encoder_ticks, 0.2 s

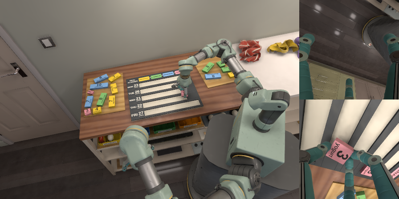R joints 107 54 -98 115 -121 114 -97, 444 -285 63, 3 -7 -100, 49 -87 8, 31, tips 0 -49 148, 8 7 147, -9 6 147. L joints 139 51 -106 91 -117 145 -107, 424 336 289, 0 0 -100, 0 -100 0, 142, tips 0 82 147, 71 -41 147, -71 -41 147. Torso joints 262. Base. Camera 236 520 1041, 32 -53 -79, -91 -40 -10
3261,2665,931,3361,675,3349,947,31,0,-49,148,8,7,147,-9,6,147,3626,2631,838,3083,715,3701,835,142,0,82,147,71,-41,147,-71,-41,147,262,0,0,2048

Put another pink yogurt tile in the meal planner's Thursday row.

3256,2651,932,3360,678,3335,919,16,0,-36,146,2,-2,143,-5,0,143,3626,2631,839,3084,715,3701,835,142,0,82,147,71,-41,147,-71,-41,147,262,0,0,2048
